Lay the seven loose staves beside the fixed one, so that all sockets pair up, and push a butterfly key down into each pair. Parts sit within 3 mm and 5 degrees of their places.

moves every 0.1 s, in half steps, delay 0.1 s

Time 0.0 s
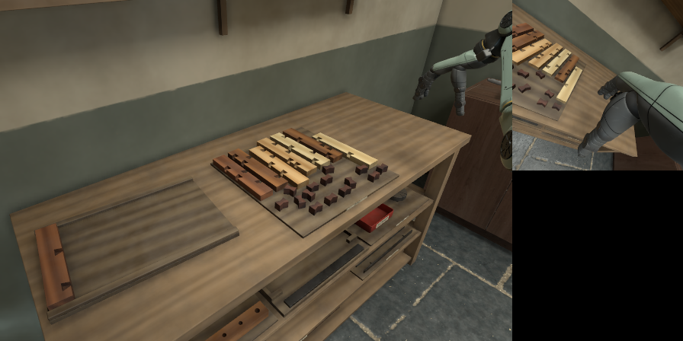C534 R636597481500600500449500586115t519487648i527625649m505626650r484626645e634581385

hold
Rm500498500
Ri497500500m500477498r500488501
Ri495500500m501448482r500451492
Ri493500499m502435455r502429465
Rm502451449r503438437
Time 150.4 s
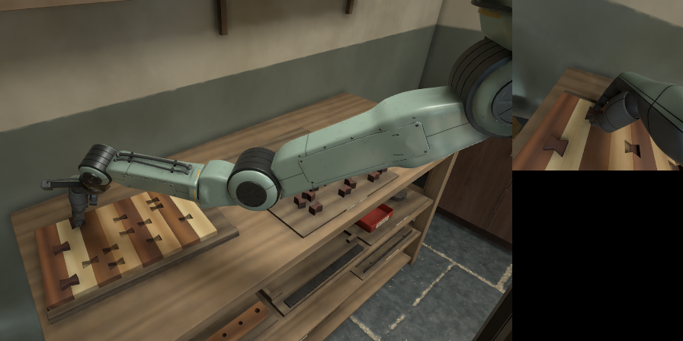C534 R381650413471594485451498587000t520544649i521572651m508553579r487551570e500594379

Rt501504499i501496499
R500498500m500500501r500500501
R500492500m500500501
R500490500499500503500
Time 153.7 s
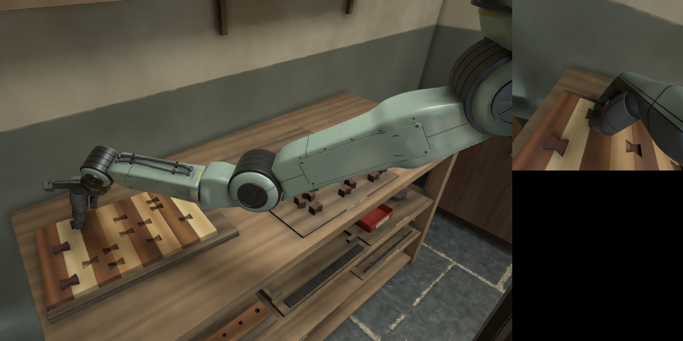C534 R381650413470594485451498587008t519537649i521576650m508552589r487548580e501595379

R502484499
R507486491
R514492485
R515498482
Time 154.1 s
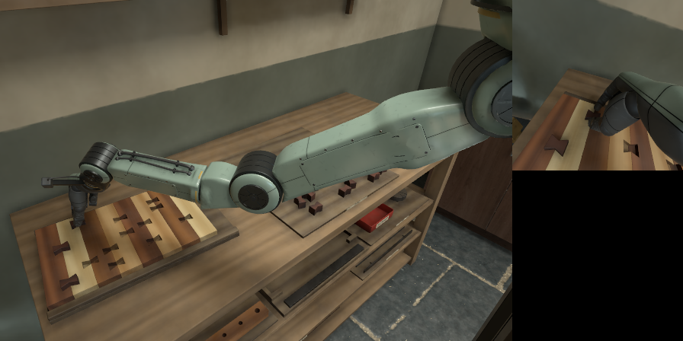C534 R382648412470594485451498587008t519537649i521576650m508552589r487548580e502596379

R513502483
R507508489
R502510496
hold
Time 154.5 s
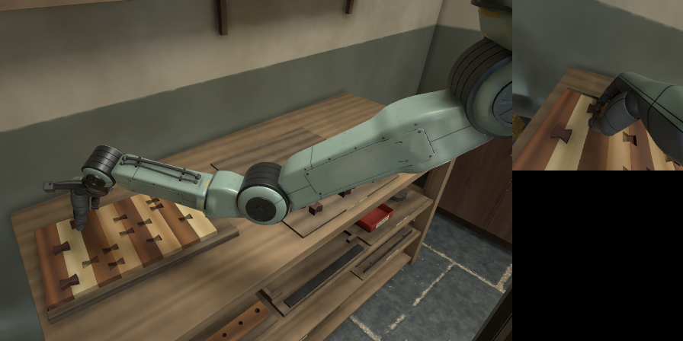C534 R384648409470594485451498587008t519537649i521576650m508552589r487548580e505601377

hold
R500496500
R504484500
R523468507502498499500
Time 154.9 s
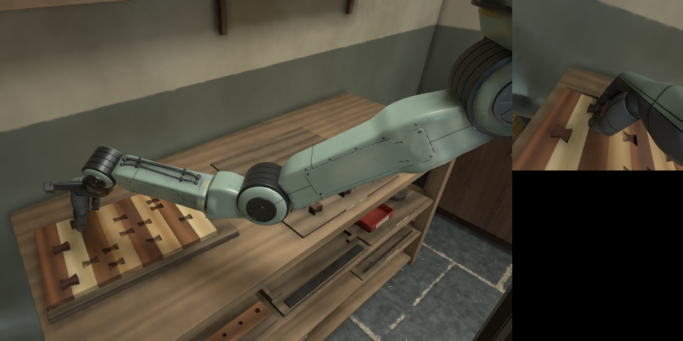C534 R384648409470594485451498587008t519537649i521576650m508552589r487548580e505601377

R546464515501498497500
R569476522502500496500
R584492525502500496500
R593502528503498494500
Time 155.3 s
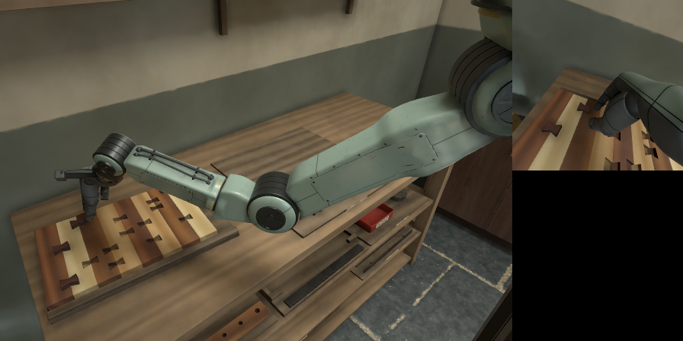C534 R394642412471595486450497587008t519537649i521576650m508552589r487548580e511609377

R605502533503498494500
R616500536503498494500
R621500536504498491500
R622500537504498491500
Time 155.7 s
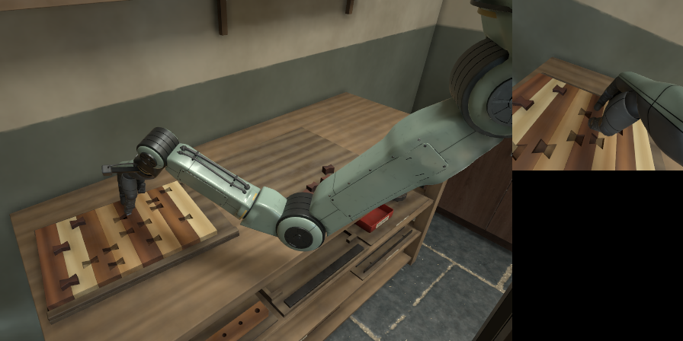C534 R417642419474596488449497586008t519537649i521576650m508552589r487548580e527623378

R623502539504498491500
R625502538505500492500
R625500538505500492500
R625500538504498491500
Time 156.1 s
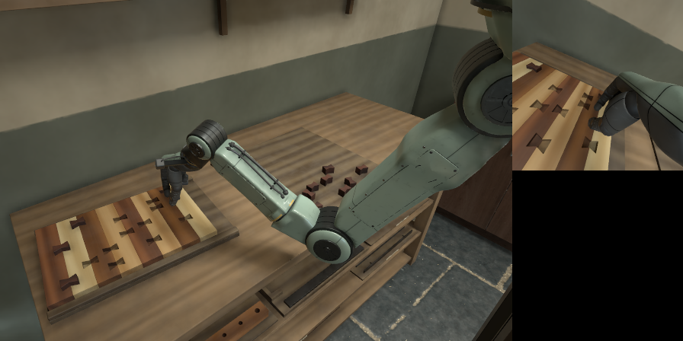C534 R445642427479597492448496586008t519537649i521576650m508552589r487548580e544633379

R623500539504498491500
R623502539504498491500
R624502536504498491500
R624500536505500492500
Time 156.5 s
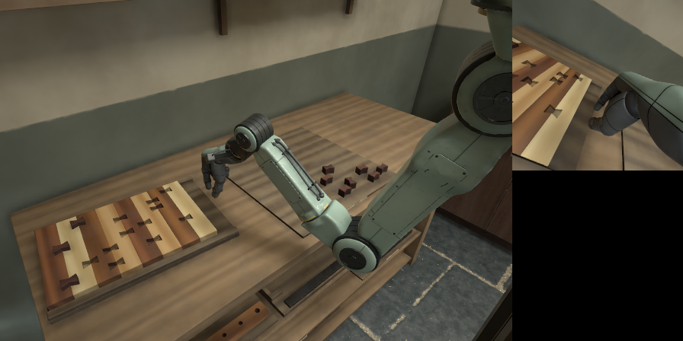C534 R472642435484599495447496585008t519537649i521576650m508552589r487548580e559638378

R623500539505500492500
R623500539505500492500
R623500539505498492500
R625502538504498491500
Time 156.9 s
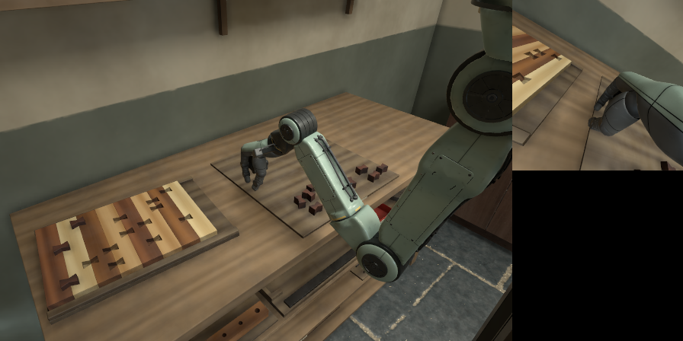C534 R500641444489599499446495584008t519537649i521576650m508552589r487548580e573642374

R622502537504500491500
R618500535505500492500
R616502536505500492500
R608506534505500492500
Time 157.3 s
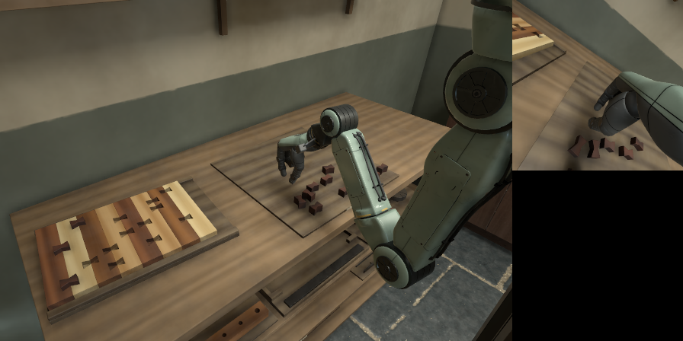C534 R527642452493600502445495583008t519537649i521576650m508552589r487548580e581643371

R572516523
R534526510
R515526505501500497500
R506520503
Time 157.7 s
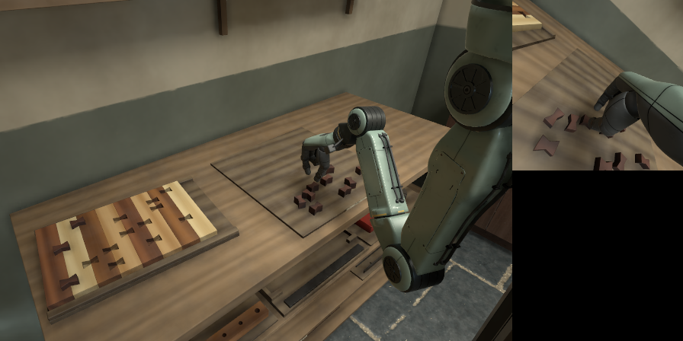C534 R544645457496600504445495583008t519537649i521576650m508552589r487548580e584643368

R505514501
R505506501
R503502501
hold
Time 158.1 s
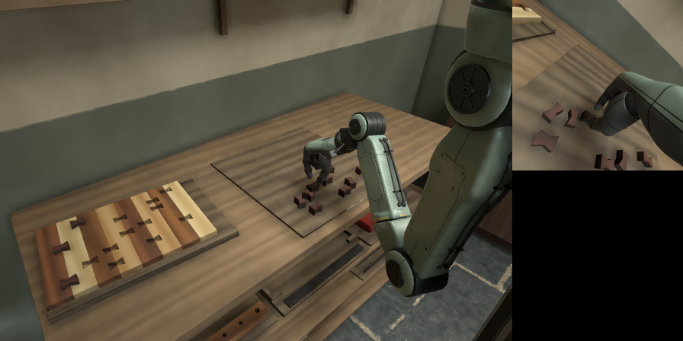C534 R545648457497600504445495583008t519537649i521576650m508552589r487548580e585643365

hold
hold
R499512503502498499500
R498524504501494497500
R497526502
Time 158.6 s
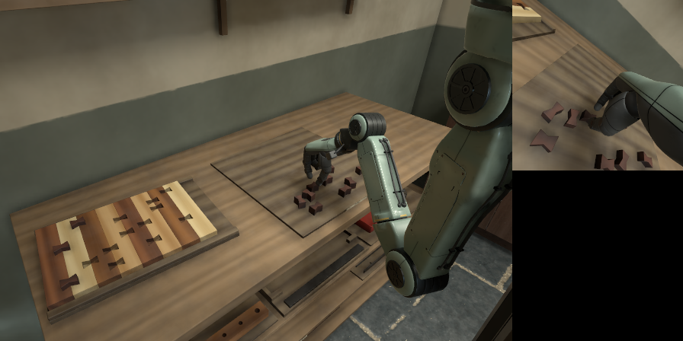C534 R545649457497600504444495583008t519537649i521576650m508552589r487548580e585643365

R498524501
R500516500
R502510499t500502500i500499500
R500504500t500506500i500496500
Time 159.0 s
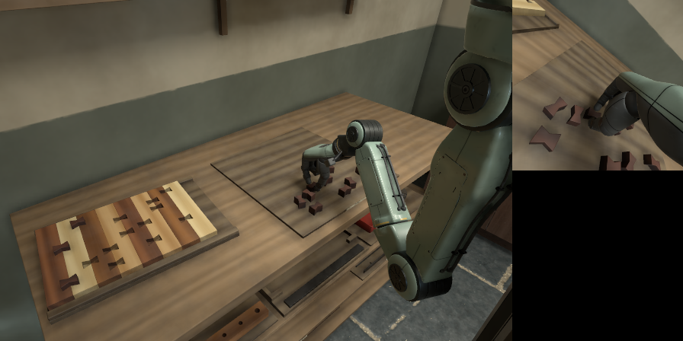C534 R545654458498600504442495582008t519537649i521576650m508552589r487548580e585643363

hold
Rt500505500i501496500
Rt500505500i501496500
Rt500502499i500499499
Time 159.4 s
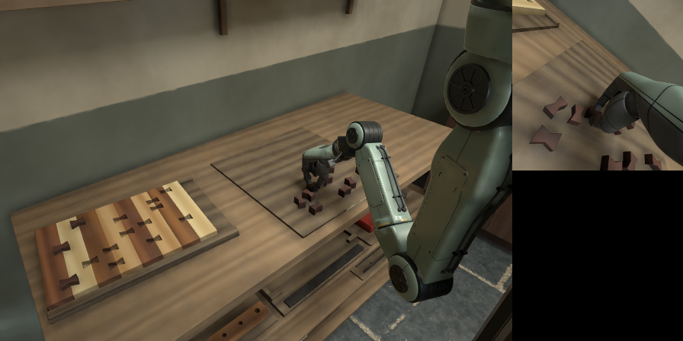C534 R545655458498600504443495582002t520542649i521573650m508552589r487548580e586643362

Rt500505498i500495498m500500498r500500498
Rt501506498i501494498m500499496r500500496
R500498500
R500486500m500500496r500500496
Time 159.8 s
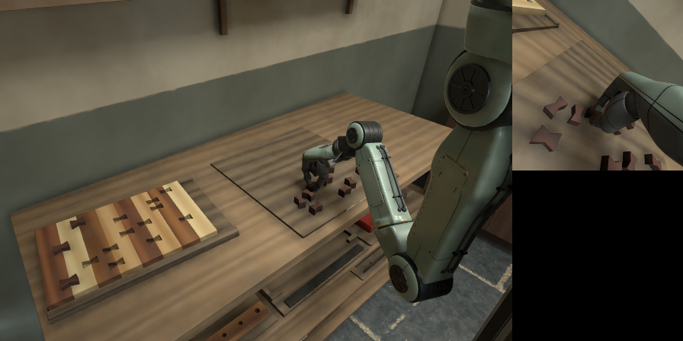C534 R545655458498600504443495582000t520543649i521572650m508552588r487548578e586643362

R500470500m500500496r500500497
R496450498m500500496r500500497
R486436492m500500496r500500497
R456450477
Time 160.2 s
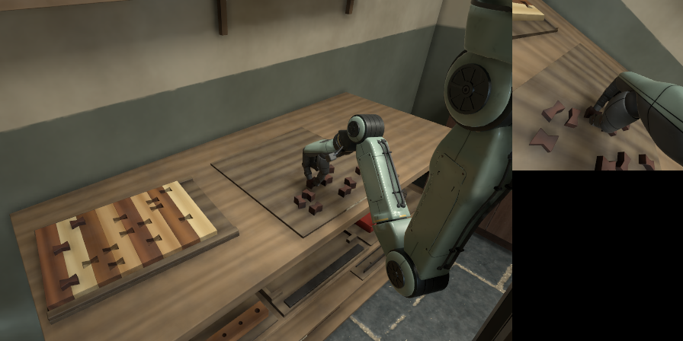C534 R544648458498600505443495582000t520543649i522571650m508552583r487548574e585643366

R424474459500502500500m500501497r500501497
R410490451
R410496451
R411500452m500501499r500502499
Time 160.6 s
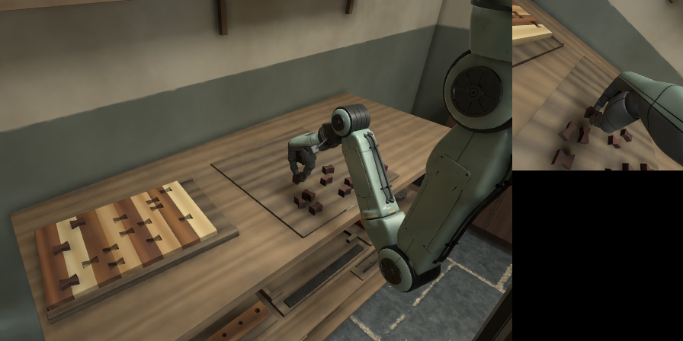C534 R530641450498600505444495582000t520543649i522571650m508553579r487549570e582643369

R409502452498502501500
R406500451
R402500449499500503500
R400500445499500503500
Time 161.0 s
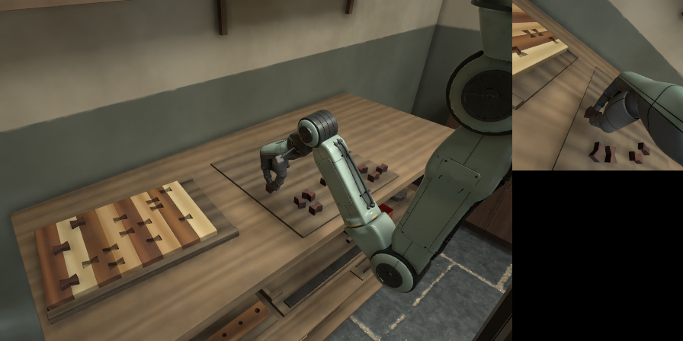C534 R510641439499600505445495583001t520543649i522571650m508554578r487551569e577643369

R396500443
R391500441498502501500
R388500441
R388500441
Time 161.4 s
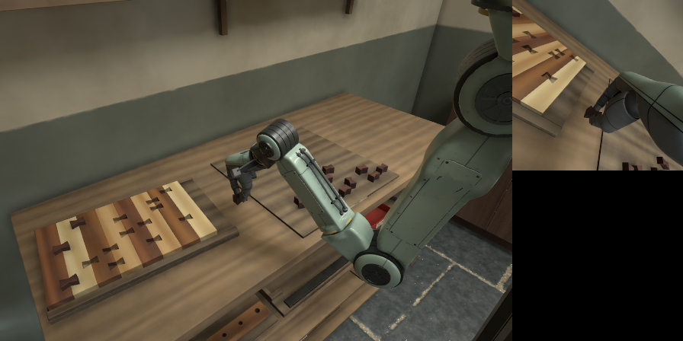C534 R486641426498600504446495584001t520543649i522571650m508554578r487551569e566641371

R388500441501502502500
R390500440
R389500438
R387500439498500501500
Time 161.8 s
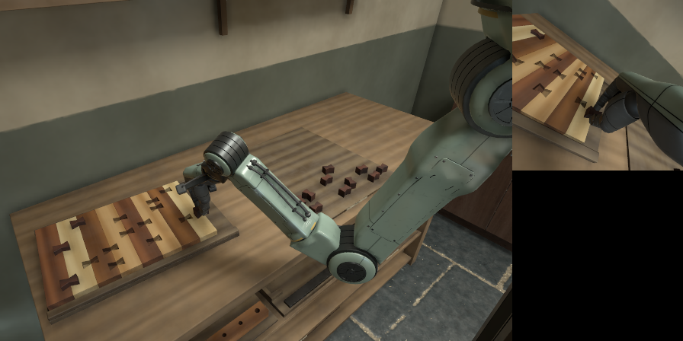C534 R461641412498600505447495585001t520543649i522571650m508554578r487551569e549636370

R388500441498502501500
R388500441499502503500
R389500442
R392500443
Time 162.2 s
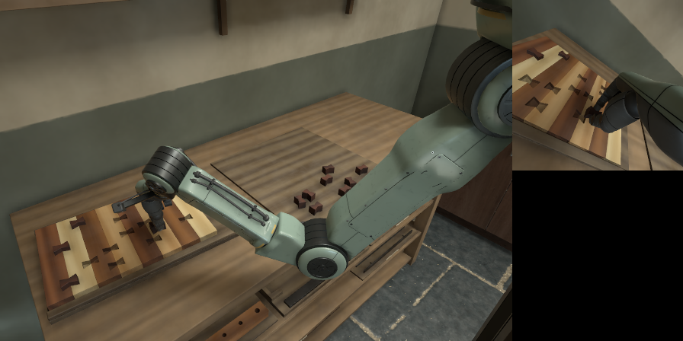C534 R436641398499600505448495585001t520543649i522571650m508554578r487551569e531627365

R397500447499502503500
R407500453
R417500458
R442508472
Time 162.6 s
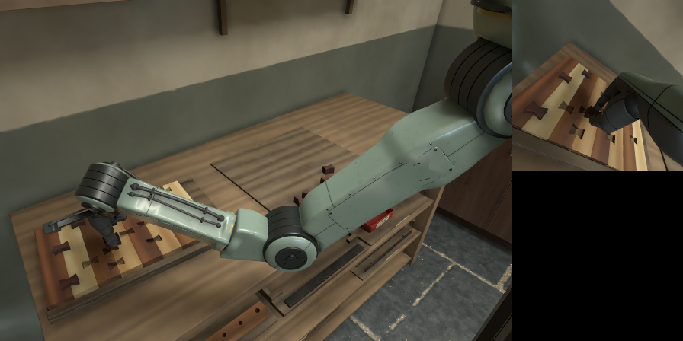C534 R413641386499600505449495586001t520543649i522571650m508554578r487551569e514614360

R468518484
R483522494
R489516497
R493510500
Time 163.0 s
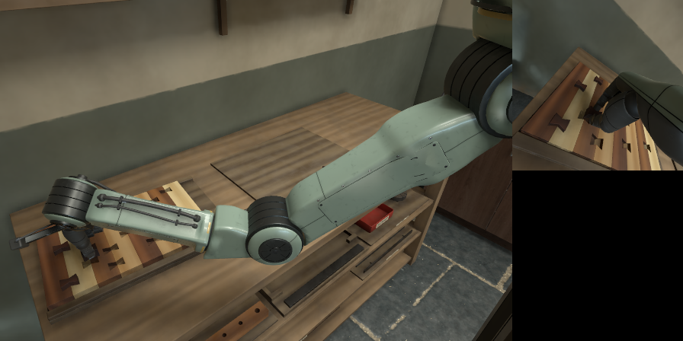C534 R403645381498600505449495586001t520543649i522571650m508554578r487551569e508607358

R496506500
R497504499500502500500
hold
hold
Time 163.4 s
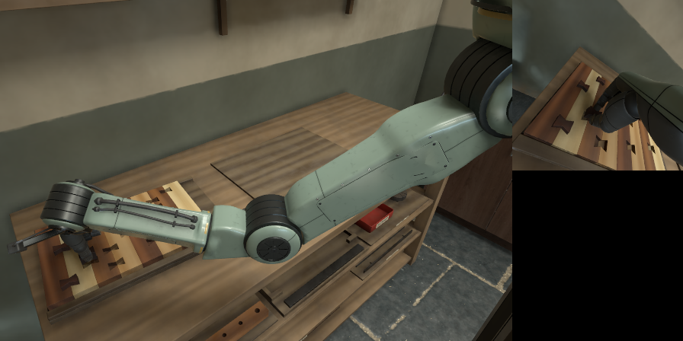C534 R402646381498600505450495586001t520543649i522571650m508554578r487551569e507606357

hold
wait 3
R501504502497500499500
R501506502
R500506500
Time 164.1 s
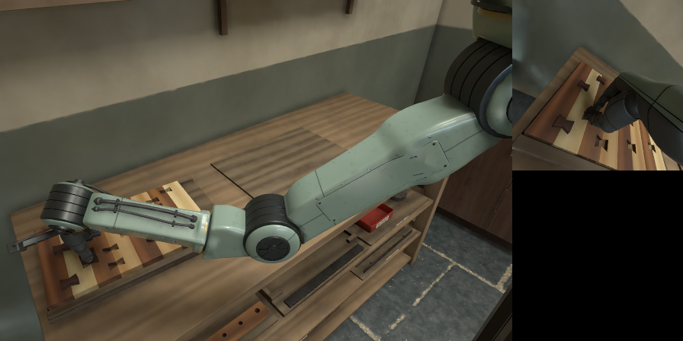C534 R402647381498600504450496586001t520543649i522571650m508554578r487551569e507606358

R500508500
R502508499
R502508499
R500508500
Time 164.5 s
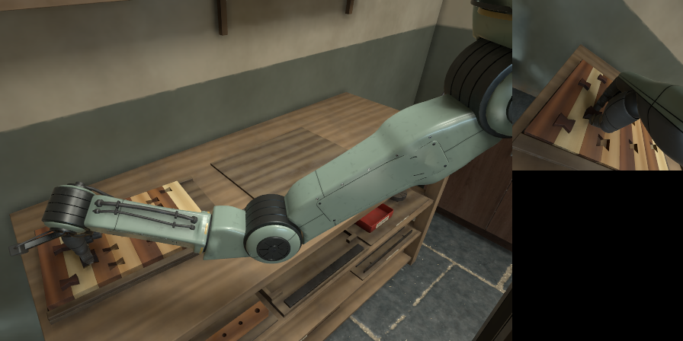C534 R402649381498600504450496586001t520543649i522571650m508554578r487551569e507606358

R501508502
Rt502506498
hold
hold
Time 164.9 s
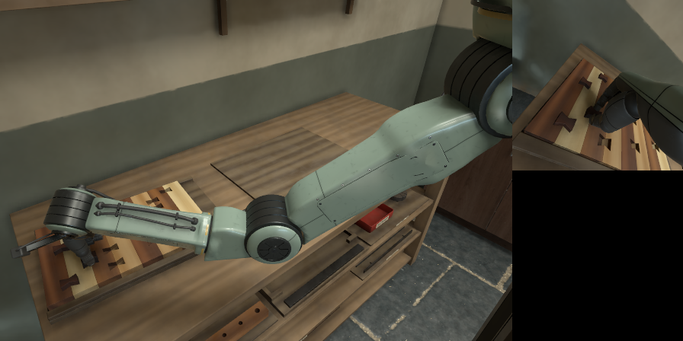C534 R402650381498600504450496586000t520543649i522571650m508554578r487551569e507606358

R500500500t501503499i500498499
Rt500500501i499500500
Rt500499500i500501500
Ri500501500
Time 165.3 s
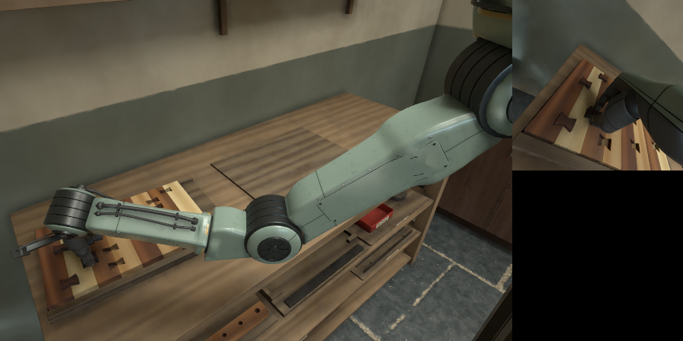C534 R402650381498600504450496586002t520542649i521572650m508554578r487551569e507606358

Rt500499500i500501500
Rt500499500i500501500
Rt500497500i500503500
Rm500500501
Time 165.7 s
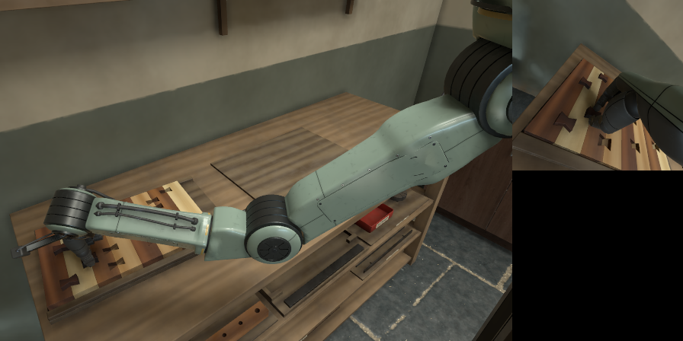C534 R402650381498600504450496586004t520541649i522573650m508554578r487551569e507606358

Rt500496500m500498504r500498505
Ri499500500m500499504r500499506
Ri499500500r500499507
Rm500498505r500499506
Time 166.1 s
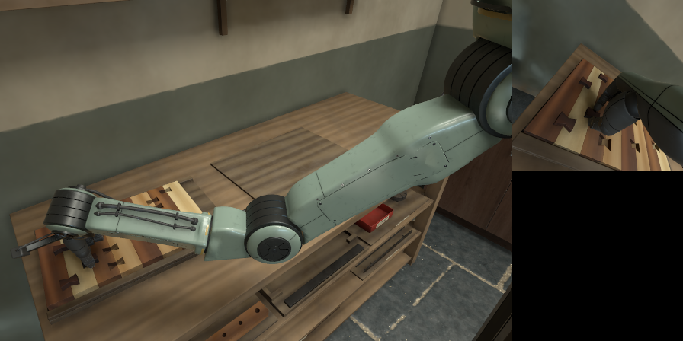C534 R402650381498600504450496586008t520537649i521576650m509552582r487550574e507606358

Rm500498505
hold
Rm499500503
R500496500m499501502r500500501
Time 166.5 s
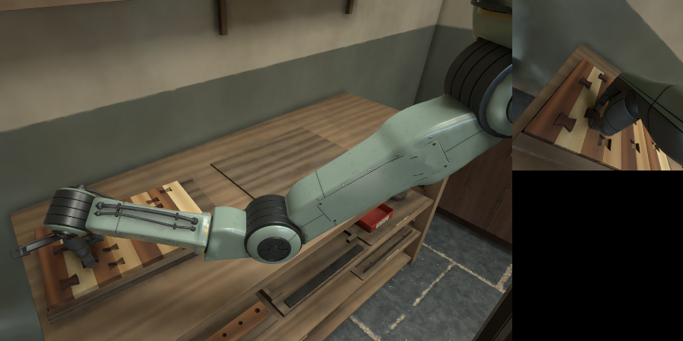C534 R402650381498600504450496586007t520537649i521576650m509550587r487549579e507606358

R500486500
R502484496m500501501
R509488488m500501501
R515496482m500501501
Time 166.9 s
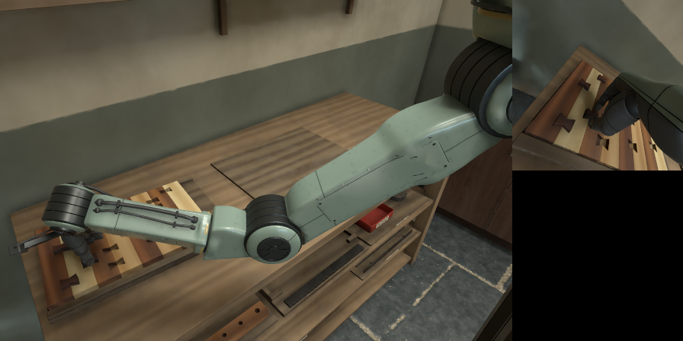C534 R403647380498600503450496586008t520537649i521576650m508551588r487549580e507606357

R515500482m500501501
R510504485
R505508492
R502508499
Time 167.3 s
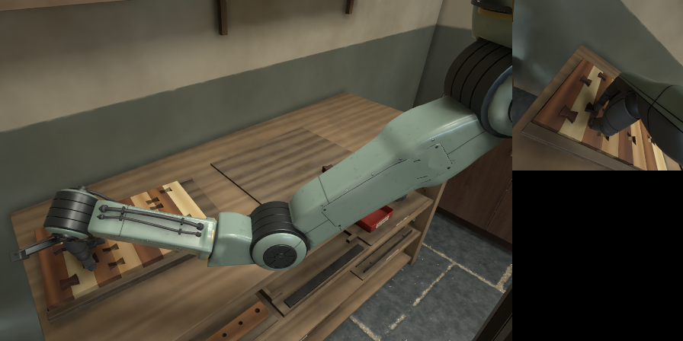C534 R405648376498600504450496586008t520537649i521576650m508552589r487549580e509609356

hold
R500504500499500498500
hold
hold
